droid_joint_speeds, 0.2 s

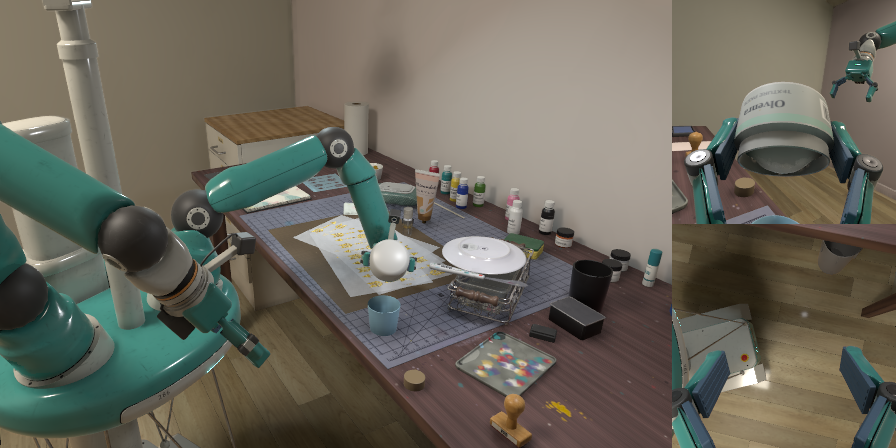R joints -11 14 110 12 48 -75, 452 -75 992, 11 50 -86, 98 -21 0, 95. L joints 50 48 100 73 105 27, 462 328 941, 46 -80 38, -88 -47 9, 74. Torso joints 478. Camera 910 -496 1443, -52 75 -41, 82 57 -1

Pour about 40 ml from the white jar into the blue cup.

[0.00, 0.00, 0.00, 0.00, 0.00, 0.00, 0.01, 0.00, 0.00, 0.02, 0.03, -0.01, 0.09, 0.33, 0.000]
